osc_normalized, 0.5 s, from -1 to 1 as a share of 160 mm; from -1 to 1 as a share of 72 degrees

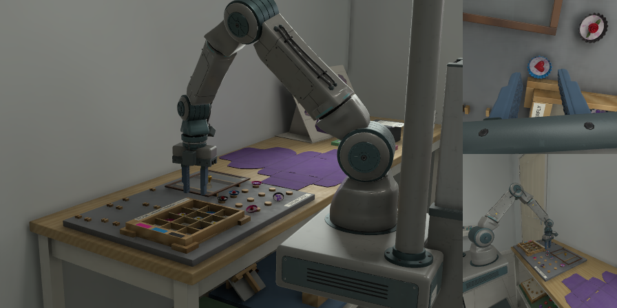R 549 -84 862, 0 0 -100, -99 -13 0, 39. Base. Camera -314 1274 1374, 47 -85 -25, -87 -48 0

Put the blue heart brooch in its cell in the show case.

[0.001, -0.003, -0.152, -0.001, 0.000, 0.022, 0.34, 0.000, 0.000, 0.000]
